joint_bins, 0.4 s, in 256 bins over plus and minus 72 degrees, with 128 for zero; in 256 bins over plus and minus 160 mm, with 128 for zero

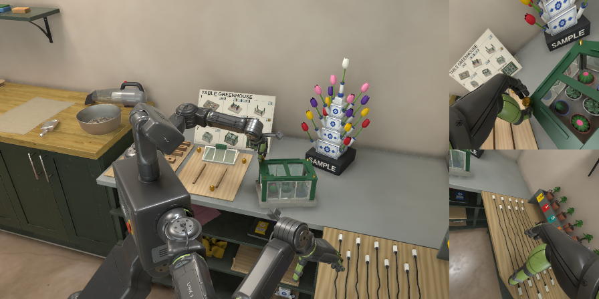R joints 90 105 -62 127 -88 78 -156, 333 -419 254, 0 0 -100, 100 0 0, 96, tips 15 -12 123, 21 106 124, 4 106 125, -13 107 122, -28 104 102. L joints 99 38 -96 93 60 -96 99, 571 234 170, 1 0 -100, -70 -72 0, 26, tips 15 -26 124, 24 -67 125, 6 -68 125, -9 -41 63, -22 -40 57. Torso joints 368. Base. Camera -181 -924 1065, 38 76 -53, 89 -45 -1

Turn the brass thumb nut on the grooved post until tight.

128 128 128 128 128 128 128 255 128 128 128 128 128 128 128 128 128 128 128 128 128 128 128 138 98 102 81 168 107 187 74 128 128 128 128 128 128 128 127 128 127 129 130 128 128 129 128 128 128 128
